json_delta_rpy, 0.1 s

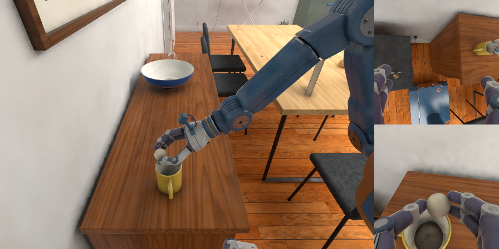R 669 -216 121, 84 11 -53, 17 -98 8, 28, tips 0 -22 145, 12 23 146, -12 23 147. L 564 208 327, 29 -32 -90, -11 -95 30, 126, tips 0 75 145, 12 -74 147, -12 -74 147. Camera 601 225 558, -1 -80 -60, -100 0 0

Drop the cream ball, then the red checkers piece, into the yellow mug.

{"right": {"position": {"x": -6.0, "y": 3.1, "z": -3.8}, "rotation": {"roll": -0.5, "pitch": -0.1, "yaw": 0.3}, "grip": 0.11}}
